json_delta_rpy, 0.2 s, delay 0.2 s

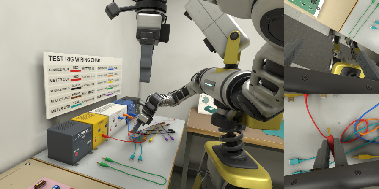R 402 -192 83, 50 -6 -87, -13 -99 0, 11. L 344 242 423, 0 0 -100, 0 -100 0, 110. Base. Camera 329 635 453, 5 -98 -20, -100 -7 6

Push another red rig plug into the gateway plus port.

{"right": {"position": {"x": 37.2, "y": -16.7, "z": -11.4}, "rotation": {"roll": -0.1, "pitch": 0.0, "yaw": -0.4}, "grip": 0.00}}
